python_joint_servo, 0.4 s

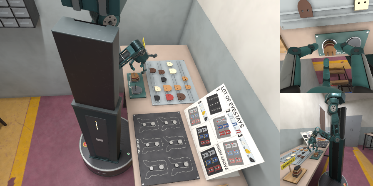R joints 51 -17 140 21 -89 152, 257 -156 89, 0 -1 -100, -96 29 0, 52, tips 0 -34 152, 30 17 152, -29 17 152. Torso joints 776. Base. Camera -618 -240 979, 60 4 -80, 19 -98 10
arm.servo_j([0.885, -0.288, 2.440, 0.364, -1.547, 2.649])
arm.gripper.move(0.052)
arm.move_thumb(0.000, -0.034, 0.152)
arm.move_index(0.030, 0.017, 0.152)
arm.move_middle(-0.029, 0.017, 0.152)
torso.move(0.776)
base.move(0.000, 0.000, 0.000)

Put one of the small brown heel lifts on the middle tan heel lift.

arm.servo_j([0.857, -0.044, 2.142, 0.349, -1.490, 2.653])
arm.move_thumb(0.000, -0.034, 0.153)
